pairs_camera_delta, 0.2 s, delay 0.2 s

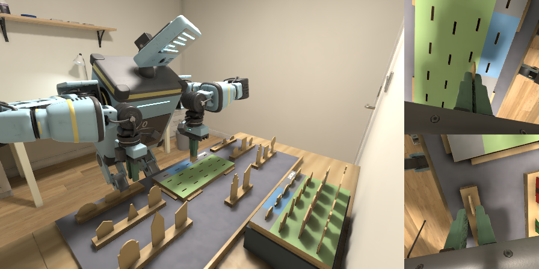R -228 138 650, -4 93 36, 76 26 -60, 14. L -34 74 783, -3 93 36, -75 -26 60, 2. Base. Camera 444, 3 -93 -36

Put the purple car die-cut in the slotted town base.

R: position x=+0 y=+0 z=+0 | L: position x=-8 y=+19 z=-9 rotation rx=-0.4 ry=+0.0 rz=+0.0 grip=-2
